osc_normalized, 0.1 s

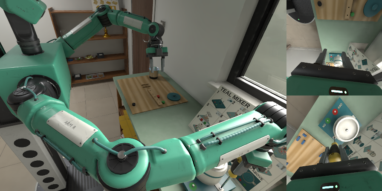R 664 -602 198, -3 2 -100, 59 81 0, 32. L 619 -68 311, -5 -36 -93, 99 -15 1, 50. Base. Camera 275 -729 647, 30 76 -57, 94 -35 3

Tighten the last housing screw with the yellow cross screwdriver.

[-0.001, 0.000, -0.012, 0.002, 0.003, -0.055, 1.00, 0.000, 0.000, 0.000, 0.000, 0.000, 0.000, 0.09, 0.000, 0.000, 0.000]
